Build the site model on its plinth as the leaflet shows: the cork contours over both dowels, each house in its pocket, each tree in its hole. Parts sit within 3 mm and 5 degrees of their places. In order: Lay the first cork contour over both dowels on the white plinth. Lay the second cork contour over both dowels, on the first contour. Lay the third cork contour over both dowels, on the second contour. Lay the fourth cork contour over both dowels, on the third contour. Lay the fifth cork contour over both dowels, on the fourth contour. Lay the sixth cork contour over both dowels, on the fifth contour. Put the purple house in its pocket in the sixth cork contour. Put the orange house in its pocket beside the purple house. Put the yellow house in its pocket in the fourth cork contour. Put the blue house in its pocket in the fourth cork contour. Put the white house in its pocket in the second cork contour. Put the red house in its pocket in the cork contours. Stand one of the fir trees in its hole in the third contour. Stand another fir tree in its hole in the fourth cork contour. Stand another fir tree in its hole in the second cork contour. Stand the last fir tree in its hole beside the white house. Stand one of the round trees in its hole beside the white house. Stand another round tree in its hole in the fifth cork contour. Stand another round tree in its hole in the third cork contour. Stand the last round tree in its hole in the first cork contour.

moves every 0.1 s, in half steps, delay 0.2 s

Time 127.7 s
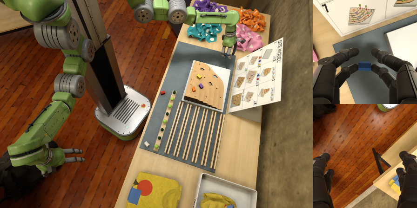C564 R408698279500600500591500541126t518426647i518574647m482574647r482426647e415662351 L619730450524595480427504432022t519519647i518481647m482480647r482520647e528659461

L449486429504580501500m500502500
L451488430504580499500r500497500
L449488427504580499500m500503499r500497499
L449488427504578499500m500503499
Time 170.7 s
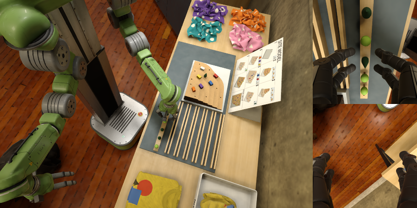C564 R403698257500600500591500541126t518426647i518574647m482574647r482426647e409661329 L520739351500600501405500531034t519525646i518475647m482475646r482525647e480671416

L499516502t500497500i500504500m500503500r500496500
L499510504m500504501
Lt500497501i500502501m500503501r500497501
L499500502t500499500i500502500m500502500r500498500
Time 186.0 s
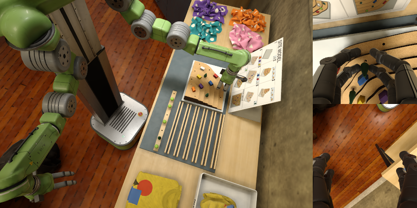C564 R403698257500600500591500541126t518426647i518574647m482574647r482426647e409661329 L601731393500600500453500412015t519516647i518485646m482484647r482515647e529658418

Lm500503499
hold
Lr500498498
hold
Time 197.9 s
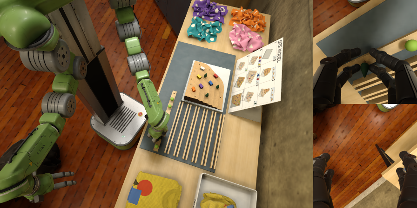C564 R403698257500600500591500541126t518426647i518574647m482574647r482426647e409661329 L506741322500600500574500567014t519515647i518485646m482484647r482516647e481682395

L506470513
L515466529500504500500
L526466552500508500500
L539470577500512500500
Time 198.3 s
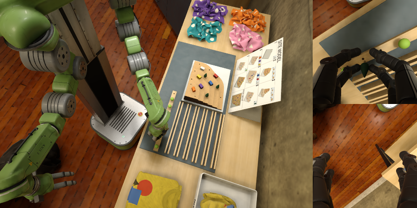C564 R403698257500600500591500541126t518426647i518574647m482574647r482426647e409661329 L508736325500600499575500566015t519515647i518485646m482484647r482516647e481682397

L550476598500514500500
L559480610500516500500
L561480615503518499500
L561478615503518499500e501512558
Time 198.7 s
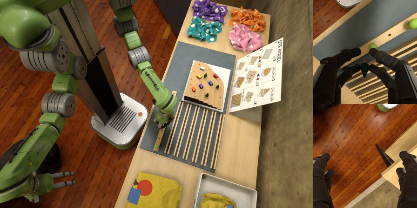C564 R403698257500600500591500541126t518426647i518574647m482574647r482426647e409661329 L518731343500600499581501558015t519515647i518485646m482484647r482516647e481684410

L559478614502518501500e500510553
L559478614502518501500r500498500e499504546
L561476615503518499500
L561476615503518499500
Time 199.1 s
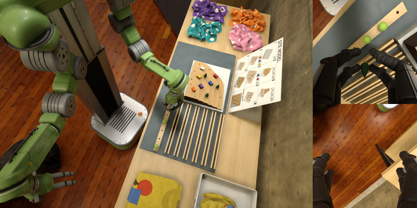C564 R403698257500600500591500541126t518426647i518574647m482574647r482426647e409661329 L530726366500600499588501547015t519515647i518485646m482484647r482516647e481686422

L561476615500518500500
L561476615500518500500r500497499
L561476615503518499500
L559478614503518499500
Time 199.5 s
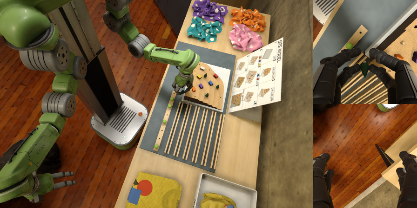C564 R403698257500600500591500541126t518426647i518574647m482574647r482426647e409661329 L543721388500600498593501536015t519515647i518485646m482484647r482516647e482685429

L559478614503518499500
L560488612501518498500
L560500612501518498500r500498499
L558516612502516501500m500502500
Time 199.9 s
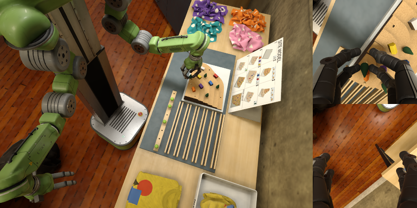C564 R403698257500600500591500541126t518426647i518574647m482574647r482426647e409661329 L555717411500600498597500523015t519515647i518485646m482484647r482515647e487683433

L559530610502516501500
L556542605501516498500m500503499r500498499
L552546599501516498500
L544542586501514498500
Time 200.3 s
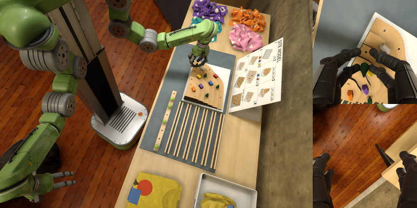C564 R403698257500600500591500541126t518426647i518574647m482574647r482426647e409661329 L568723433499600498599501512015t519516647i518485646m482484647r482515646e496687438

L532538564501510498500
L520530541503506497500
L509522518
L501512504
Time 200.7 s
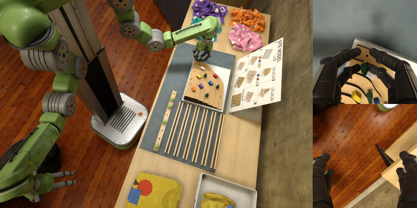C564 R403698257500600500591500541126t518426647i518574647m482574647r482426647e409661329 L575731447499600498600501504015t519516647i518485646m482485647r482516646e502691442

Le492466499
hold
L500498500
hold
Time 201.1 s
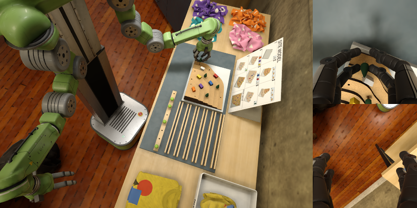C564 R403698257500600500591500541126t518426647i518574647m482574647r482426647e409661329 L575733448500600499600500504015t519516647i518485646m482485647r482516646e501692442

L500500500499500502500
L501502498
L501502498499502502500
L499504497
L499504497
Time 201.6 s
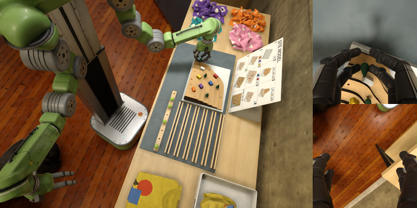C564 R403698257500600500591500541126t518426647i518574647m482574647r482426647e409661329 L576733447499600499600501504015t519516647i518485646m482485647r482516646e502691442

hold
hold
hold
hold
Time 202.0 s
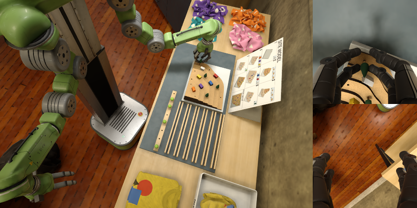C564 R403698257500600500591500541126t518426647i518574647m482574647r482426647e409661329 L576734447499600499600501503015t519516647i518485646m482485647r482516646e502691442

Lr500497500
L498498499
hold
Lr500497499
L497500501
hold
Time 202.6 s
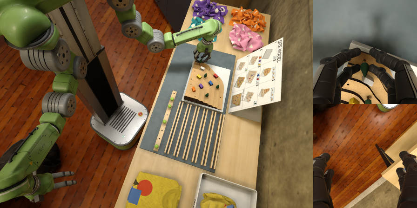C564 R403698257500600500591500541126t518426647i518574647m482574647r482426647e409661329 L576734446499600499600501503015t519516647i518485646m482485647r482516647e502691442

hold
hold
L499496504501500498500
L498494506501498496500
L497496503501498496500
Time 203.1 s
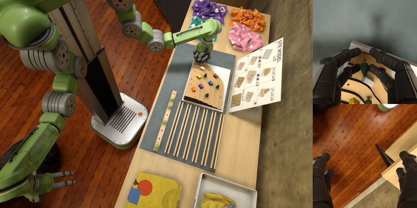C564 R403698257500600500591500541126t518426647i518574647m482574647r482426647e409661329 L576734447499600499600501503015t519516647i518485646m482484647r482515647e502691442

L498502499
Lr500498498
hold
hold
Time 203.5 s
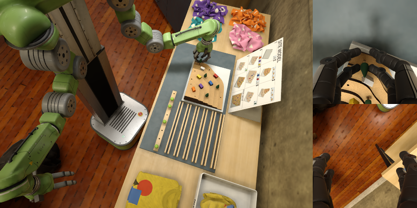C564 R403698257500600500591500541126t518426647i518574647m482574647r482426647e409661329 L576734447501600500600499504015t519516647i518485646m482484647r482515647e501692442

hold
hold
L497498501499500502500r500497500
L499496504501502504500
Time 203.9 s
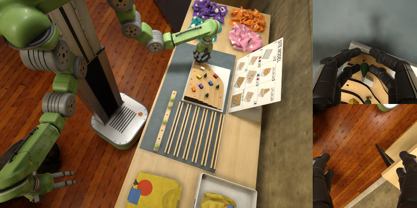C564 R403698257500600500591500541126t518426647i518574647m482574647r482426647e409661329 L576734447501600500600499504015t519516647i518485646m482484647r482516646e501692442

L499496504500502506500
L499498502500500506500
L500500500
L501502498499500502500
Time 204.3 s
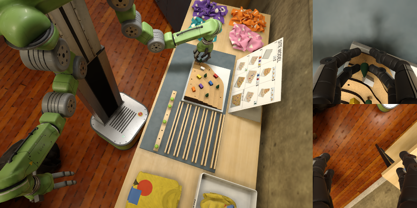C564 R403698257500600500591500541126t518426647i518574647m482574647r482426647e409661329 L575734447497600500600503503015t519516647i518485646m482484647r482515647e503691442

L498502499
hold
hold
hold
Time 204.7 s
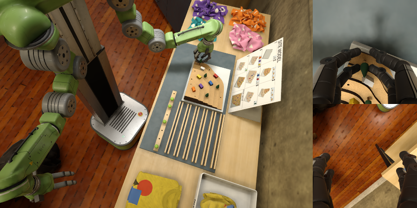C564 R403698257500600500591500541126t518426647i518574647m482574647r482426647e409661329 L576734447496600500600504503015t519516647i518485646m482484647r482515647e504690442

L497500501501500496500
L498502499500500494500
L497504497
L497504497
L497504497
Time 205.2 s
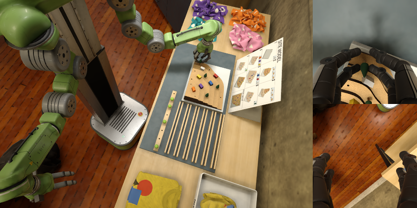C564 R403698257500600500591500541126t518426647i518574647m482574647r482426647e409661329 L576735446499600500600501503015t519516647i518485646m482484647r482515647e502691442

L498502499
hold
hold
hold
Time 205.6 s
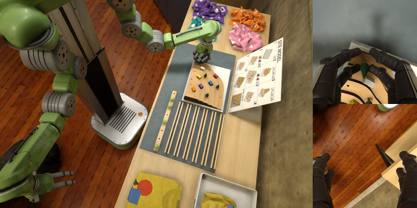C564 R403698257500600500591500541126t518426647i518574647m482574647r482426647e409661329 L575735446499600500600501503015t519516647i518485646m482484647r482515647e502692441

L499504504494500500500
L500506506489500502500
L500508506
L499506502r500498500
